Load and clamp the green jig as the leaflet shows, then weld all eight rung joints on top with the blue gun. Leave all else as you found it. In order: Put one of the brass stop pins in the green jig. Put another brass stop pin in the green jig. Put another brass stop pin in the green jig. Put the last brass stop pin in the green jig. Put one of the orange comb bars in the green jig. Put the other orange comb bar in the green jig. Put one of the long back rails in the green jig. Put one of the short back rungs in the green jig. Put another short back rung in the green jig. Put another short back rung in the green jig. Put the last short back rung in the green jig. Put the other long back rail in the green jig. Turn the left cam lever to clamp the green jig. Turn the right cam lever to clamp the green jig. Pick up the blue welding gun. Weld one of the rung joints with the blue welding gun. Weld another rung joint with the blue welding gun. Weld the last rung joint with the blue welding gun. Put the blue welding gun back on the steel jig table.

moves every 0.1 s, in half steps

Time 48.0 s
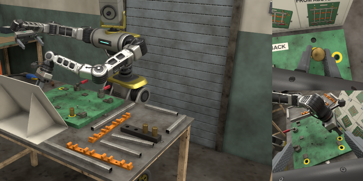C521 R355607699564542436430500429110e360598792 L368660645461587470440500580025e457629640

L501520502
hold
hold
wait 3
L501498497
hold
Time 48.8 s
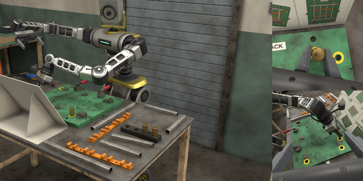C521 R355607699564542436430500429110e360598792 L368663645460587470440500580025e457630640

hold
hold
L501510502
L501520502498500501500
L501522502
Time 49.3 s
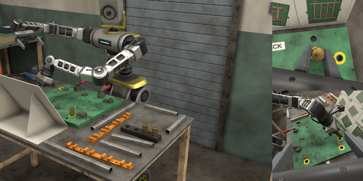C521 R355607699564542436430500429110e360598792 L368666645460586469440500580025e458631640

L501520502
L500518500
L500518500
L500514500e502496495
L501512502e503492492
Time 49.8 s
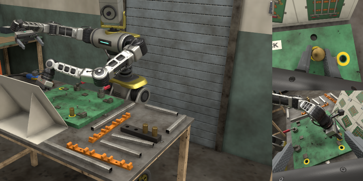C521 R355607699564542436429500429110e360598792 L368671645460586469440500580025e458633640

L500506500e502494495
hold
hold
L501500502500500500511
hold
